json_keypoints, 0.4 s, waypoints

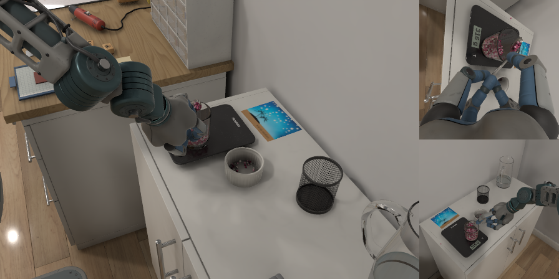R 567 -11 114, 47 32 -82, 80 -55 24, 0, tips 0 -9 156, 62 0 162, 0 10 157, 8 0 142. Camera 344 -627 709, 30 67 -68, 92 -40 1
{"arm": {"points": [510.3, -49.3, 212.1, 558.7, -5.0, 111.2, 574.7, -16.0, 116.0], "thumb": [0.0, -8.6, 156.2], "index": [61.8, 0.0, 162.3], "middle": [0.0, 10.2, 157.0], "ring": [8.2, 0.0, 141.6]}}

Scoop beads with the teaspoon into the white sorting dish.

{"arm": {"points": [507.0, -55.0, 207.9, 558.1, -6.1, 110.4, 574.3, -17.6, 115.3], "thumb": [0.0, -3.0, 153.0], "index": [62.1, 0.0, 162.4], "middle": [0.0, 6.2, 154.8], "ring": [2.6, 0.0, 146.2]}}
